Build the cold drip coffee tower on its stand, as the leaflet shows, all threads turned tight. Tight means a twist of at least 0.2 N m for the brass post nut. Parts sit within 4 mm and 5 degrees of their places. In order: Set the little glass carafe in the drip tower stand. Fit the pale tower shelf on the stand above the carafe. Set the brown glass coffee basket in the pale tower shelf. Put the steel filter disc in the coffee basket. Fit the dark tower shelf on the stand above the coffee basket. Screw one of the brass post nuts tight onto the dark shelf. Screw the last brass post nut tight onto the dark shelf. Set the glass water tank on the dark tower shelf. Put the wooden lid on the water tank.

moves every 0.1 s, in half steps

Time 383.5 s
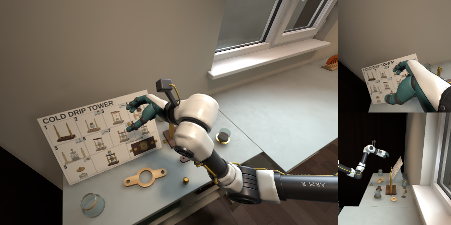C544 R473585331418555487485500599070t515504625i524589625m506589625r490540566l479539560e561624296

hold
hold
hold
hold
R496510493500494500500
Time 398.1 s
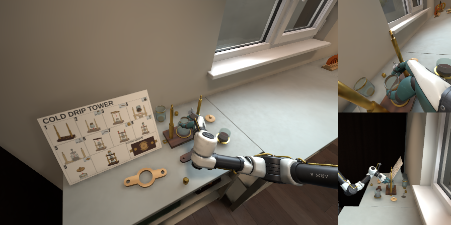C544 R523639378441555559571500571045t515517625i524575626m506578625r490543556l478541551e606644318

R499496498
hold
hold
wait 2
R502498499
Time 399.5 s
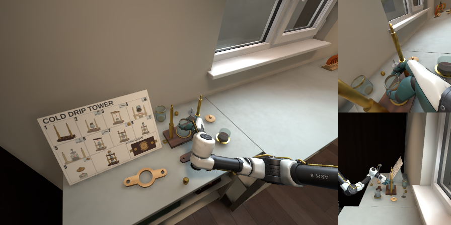C544 R523643378442556559571499571045t515517625i524575626m506578625r490543556l478541551e606644317

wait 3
Rt501509499i499495499m500497500
Rt500502500i500499500m500499500
Rt500498500i500502500m500502500
Rt500496500i500504500m500504500
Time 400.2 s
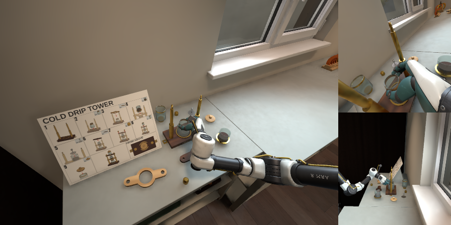C544 R523644379442556559571499571047t516515625i524577626m506579625r490543556l478541551e606644317

Rt500492500i500509500m500508500r500499501l500499501
Rr500497503
Rr500498506l501498505
Rt500499500l501499504
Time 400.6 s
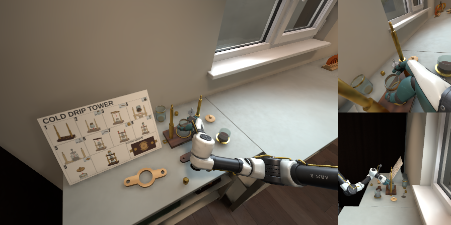C544 R522644378442556559571499571061t515509625i524585626m506584625r490540558l478540552e606644317

R507490496r500500503
R517480487m500503501r500500502l500500502
R526468474m501504501r500500502
R530456460499496496500r500500502l500500502
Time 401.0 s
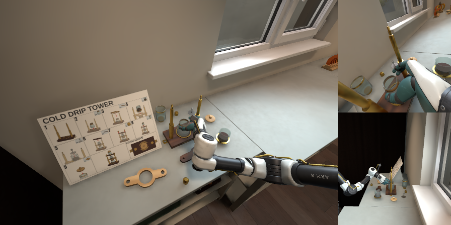C544 R525641376442556559571499571063t515508625i524586626m506587626r490540563l478539557e607644318

R522456448498492492500m500499500r500500502
R497466442495484485500r500500502l501500502
R471484444493478477500t500489500i500511500m500509500r500500502
R452492445492472473500t500484500i500517500m500516500
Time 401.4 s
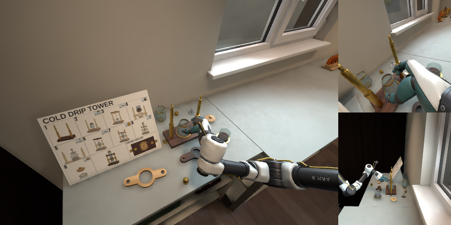C544 R525636366443563552564495577069t515505625i524589626m506589626r490540566l479539559e605646314

R447498447493470471500t500486499m500514499l500500501
R444500446493470471500
R444500446493470471500
R444498446491470471500
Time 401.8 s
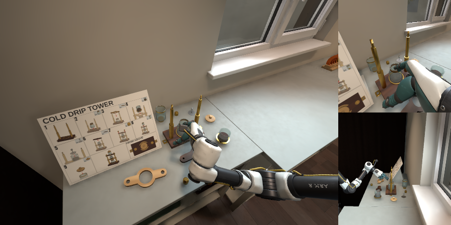C544 R515637356448576538546488588095t515492624i524601626m506603625r490540566l479539560e594647304

R445498448491470471500
R442500446491470471500
R442500446493470471500
R442500446493470471500
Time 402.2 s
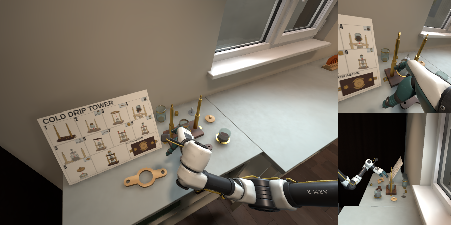C544 R504638345458588524525486596096t515491624i524601626m506603625r490540566l479539560e583644294

R444500446491470471500
R444502446491470471500
R442500446491470471500
R442500446491470471500
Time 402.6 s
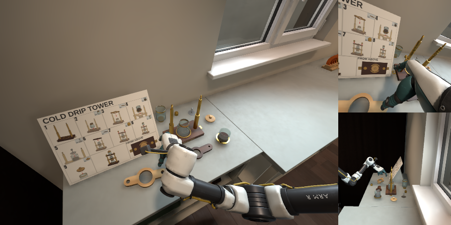C544 R493639335473596512503488599096t515491624i524601626m506603625r490540566l479539560e572638287

R442502446491470471500
R442506446491470471500
R443514448491470471500
R450534452493474475500
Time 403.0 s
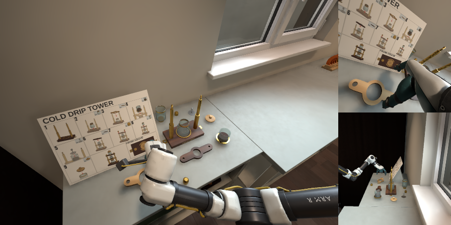C544 R482641324491600503481496598096t515491624i524601626m506603625r490540566l479539560e562629281

R461548461494480481500
R481550477497488490500
R493536492
R501520498
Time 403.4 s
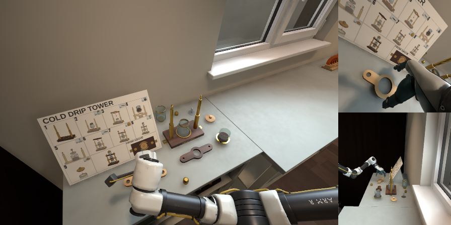C544 R477651319501600500472500596096t515491624i524601626m506603625r490540566l479539560e560626279

R502504499
hold
hold
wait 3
R501512498
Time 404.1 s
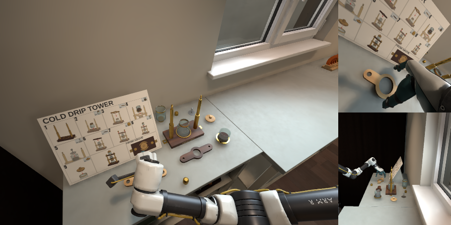C544 R477652319500600500472500596096t515491624i524601626m506603625r490540566l479539560e560627279

R501528498
R503540497
R504538499t500507500i500498499m500494500
R502534499
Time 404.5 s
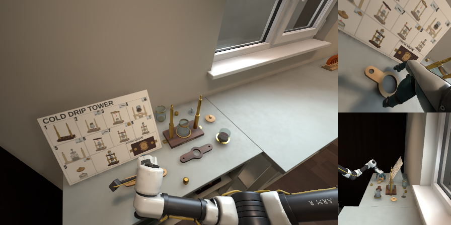C544 R477660319500600500472500596088t516496624i524598627m506599625r490540566l479539560e562629279

R502530499t500506500i500500499m500494500
R501518498t499506500i500503498m500495500
Rt499507500i500504498m500495500
R501496498t500502500m500495500
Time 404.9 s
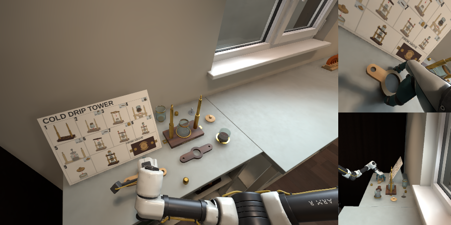C544 R477663319500600500472500596079t515500624i523596627m506594625r490540566l479539560e562630278

Rt500505500i500506498m500497500
Rt501515501i500501500m500493500r500500497l500500498
Rt501524500i500497501m500489500l501500497
Rt501525499i500494501m500487499r500500497
Ri500493501m500485499r500500497l501501497
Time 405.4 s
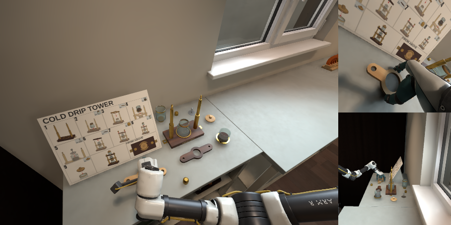C544 R477663319500600500472500596076t516505625i523596627m506595625r490540563l479539557e562630278

Rm500484499r500500497
Rt500522499r500500497l500500498
Rr500500497l500500498
hold
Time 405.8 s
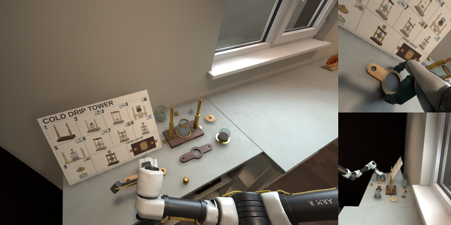C544 R477663319500600500472500596076t516505625i524595627m506595625r490540559l479540554e562630279

Rr500501497l500501498
hold
hold
R502478499r500501499l500501499
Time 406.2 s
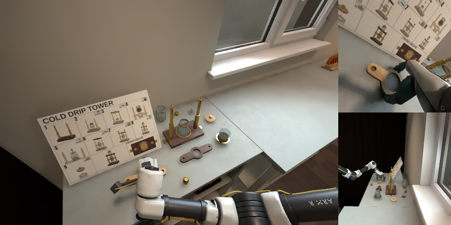C544 R477663319500600500472500596076t516505625i524595627m506595625r490541557l478541552e562630279

R502456501
R502430508502496499500
R505416517502494499500r499502499
R508404533500488500500
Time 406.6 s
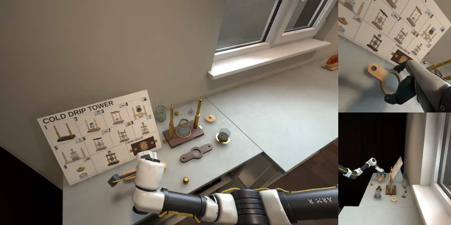C544 R478651322500600500469500595076t516505625i524595627m506595625r490543556l478542551e561628280

R511396545500486500500
R511392551500482500500
R512390553500482500500
R512390553500482500500
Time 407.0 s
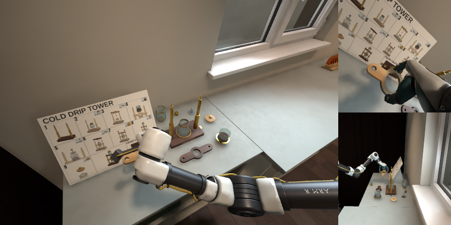C544 R479631332500600500458500591076t516505625i524595627m506595625r489543556l478542551e558622288

R512390555500482500500
R512390553500482500500
R512390553500482500500
R511392551500482500500
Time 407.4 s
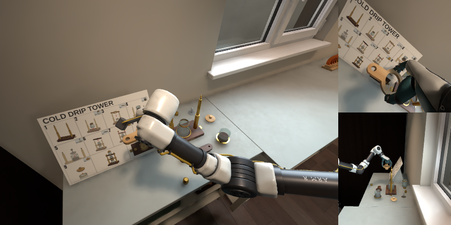C544 R481611342500600500448501585076t516505625i524595627m506595625r489543556l478542551e554612297

R512392553500482500500
R512398548501484502500
R511408545501486502500
R510428533502488501500
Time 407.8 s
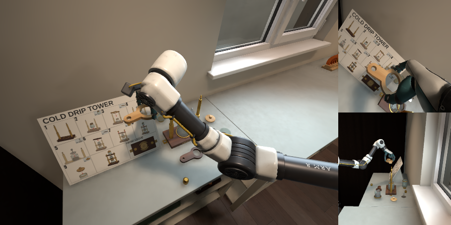C544 R483593352500600499439500579076t516505625i524595627m506595625r489543556l478542551e551598305

R506448521502492499500
R505472509
R502488501500498500500
hold
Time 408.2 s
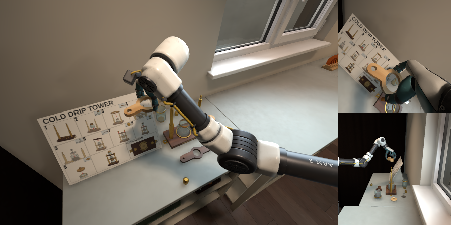C544 R483588354500600500437500577076t516505625i524595627m506595625r489543556l478542551e550593307

hold
hold
B500500495
B499499481
B497498463
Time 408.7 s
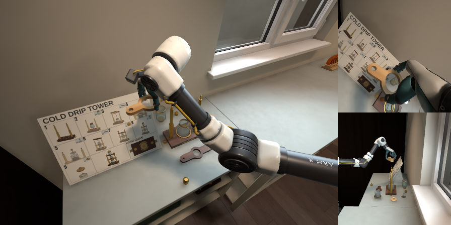C544 R486589357500600500438500579076t516505625i524595627m506595625r489543556l478542551e552593309

B496497449
R506494500 B496497442
B496497446
B497498458
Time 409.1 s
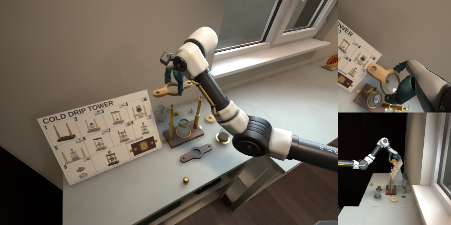C544 R510588380500600500451500587076t515505625i524595627m506595625r489543556l478542551e567593321

B499499476
hold
hold
hold
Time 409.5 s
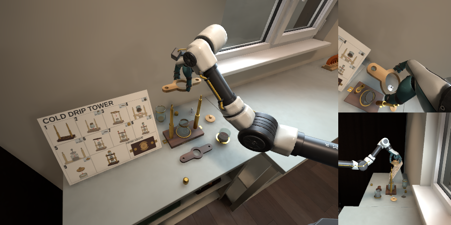C544 R516588385500600500455500589076t515505625i524595627m506595625r489543556l478542551e571593324

hold
hold
hold
hold
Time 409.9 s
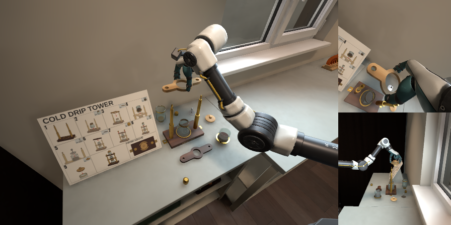C544 R516588385500600500455500589076t515505625i524595627m506595625r489543556l478542551e571593324

R503498495
R512504486t499522498i498494501m501484499
R524514474
R530526468
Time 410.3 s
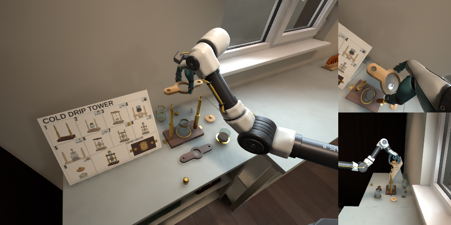C544 R519591382500600500455500589076t515505624i523595627m507595625r489543556l478542551e572597324

R530536466
R522538475
R512532486
R505518494
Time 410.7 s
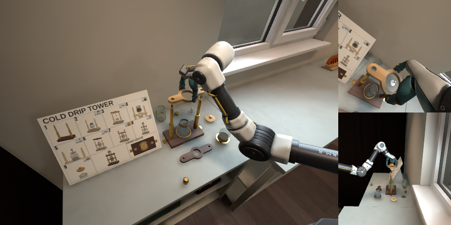C544 R522598379500600500455500589076t514505624i523595627m507595625r489543556l478542551e577607324

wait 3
Rt501522499m500484499
hold
hold
R501498498
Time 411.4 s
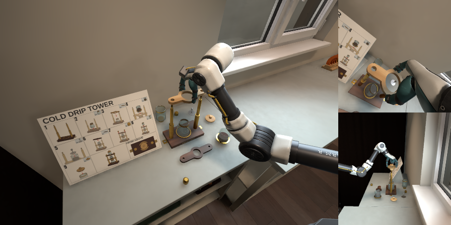C544 R522599379500600500455500589076t515505624i523595627m507595625r489543556l478542551e577607324

R501502496
R501506496499502498500
R501508496
R501508496501504498500
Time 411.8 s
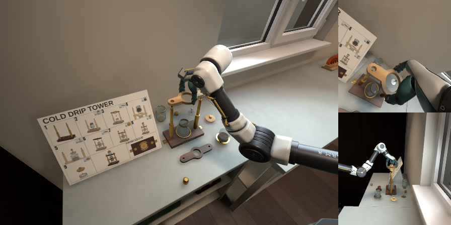C544 R522600378501600500456501590076t515505624i523595627m507595625r489543556l478542551e577608324

R501508496501502498500
R501508496
R501508496
R501508498
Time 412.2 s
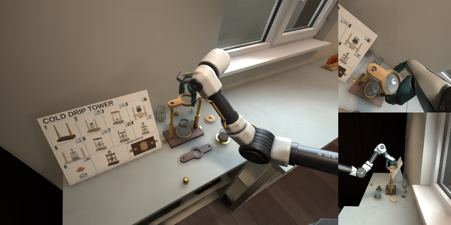C544 R522603378502600500457501590076t515505624i523595627m507595625r489543556l478542551e577610323

R501508498t502522499m500484499
R501508498
R501508498
R501508498
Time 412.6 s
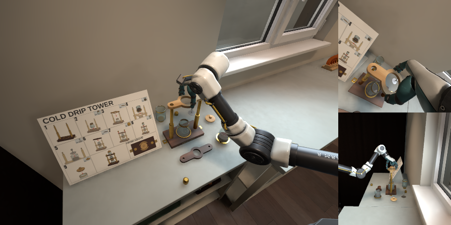C544 R522605378502600500457501590076t516505625i523596627m506595625r489543556l478542551e578611323

R501508498
R501508498
R501508498
R501508498
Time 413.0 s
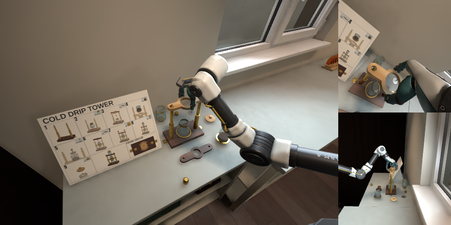C544 R522607378502600500457501590076t516505625i523596627m506595625r489543556l478542551e579613323

R501508496
R503508495
R501510496
R501506498
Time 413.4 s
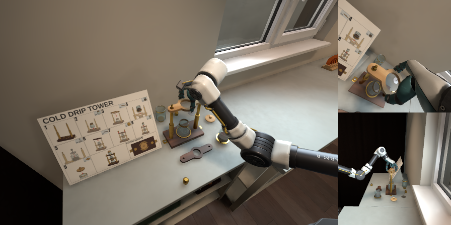C544 R522610378502600500457501590076t515505625i523595627m506595625r489543556l478542551e580614323

hold
hold
hold
R501510498
R501528498
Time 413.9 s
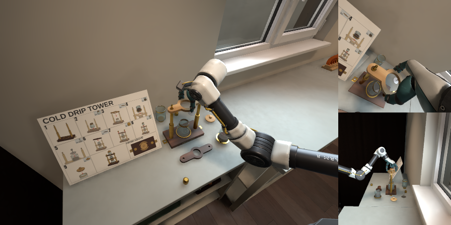C544 R522611378502600500457501590076t515505625i523595627m506595625r489543556l478542551e580615323

R501546498
R501550498
R501552498
R501552498
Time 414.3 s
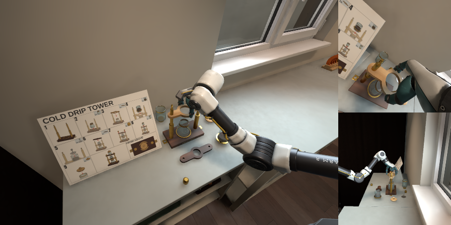C544 R522621378502600500457501590076t515505625i523595627m506595625r489543556l478542551e584621322

R501552498
R501548498
R501534498
R501522496t500522499i500493502
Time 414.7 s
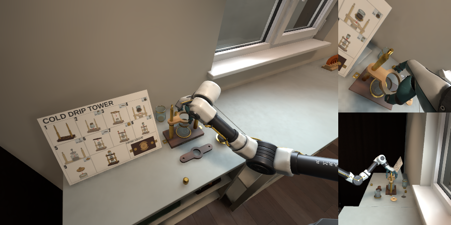C544 R522630378502600500457501590076t515505625i523595627m506595625r489543556l478542551e588626321

R501512496
R501508498
hold
hold
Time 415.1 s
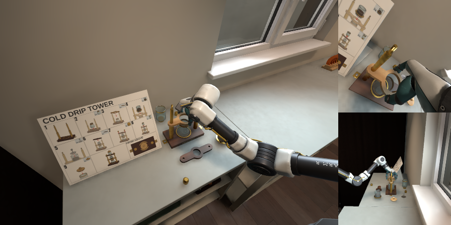C544 R522633378502600500457501590076t515504625i523595627m506594625r489543556l478542551e589627320

Rt500517500i499496501m500489500
Rt500506500i500499500m500496500
Rt500499500i500501500m500501500
Rt500497500i500502500m500503500
Rt500495500m500505500
Rt500490500i500505499m500505500r500498504l501498503
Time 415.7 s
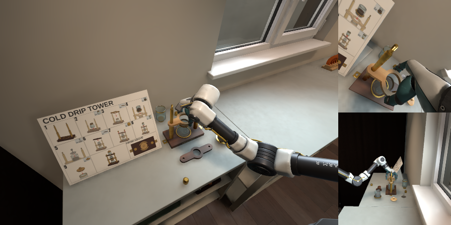C544 R522633378502600500457501590081t515501624i523597627m506597626r489543556l478542551e589627320

Rt500493500i500507498r500499503l500499502
Ri500506498r500498506l500498505
R501492498r500500504
R501480498i501500500r500500504l500500503
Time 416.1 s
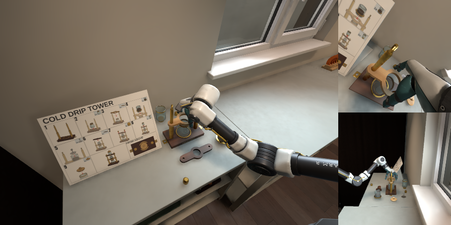C544 R522633378502600500457501590094t514493624i523602626m506601626r490541562l478539556e589627320

R500460500501502502500r500500502l501500502
R496436507501506504500r500500502
R491418519502512508500t501505500i500498500m500495500r500499503l501499502
R486404529503518512500t501509500i500492499m500490500
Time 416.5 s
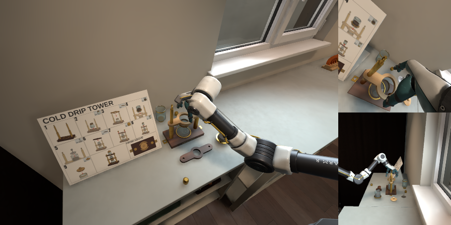C544 R521623380500600500460500592090t515494625i524599626m506600626r490541565l479539559e585622322

R480396539505522517500t500504500m500495500
R478390544506524519500t500503500i500496498m500496500
R480392544506524519500t500503500i500505500m500497500
R486396538506528521500t500512500i500501501m500493499r500500498l500501498
